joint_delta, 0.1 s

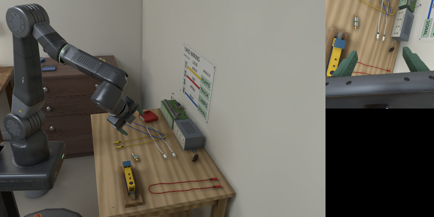R joints 25 22 85 44 73 11, 511 -103 279, 36 56 -75, 63 44 64, 90. Torso joints 464. Base. Camera 533 -1015 815, 9 88 -46, 100 -8 4

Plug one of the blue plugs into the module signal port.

R437527477483505369492 B500500500
